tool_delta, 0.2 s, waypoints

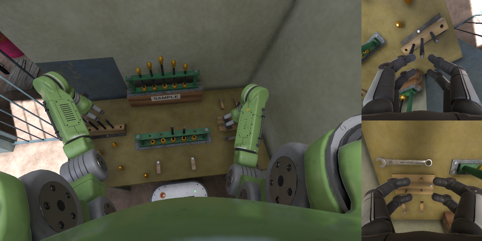R 274 768 346, 0 100 -1, -99 0 -14, 41, tips 19 -28 131, 18 29 131, -18 28 131, -18 -28 131. L -404 692 369, 7 99 13, -88 0 48, 24, tips 18 20 147, 18 -20 147, -18 -20 147, -18 20 147. Base. Camera 886, 0 90 43, 100 0 0

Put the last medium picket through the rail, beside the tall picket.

R501500500500500500501t500499501i500500500m500499500r500500500 L501500504500500500498t500499500i500502500m500501499r500499499 B500500500
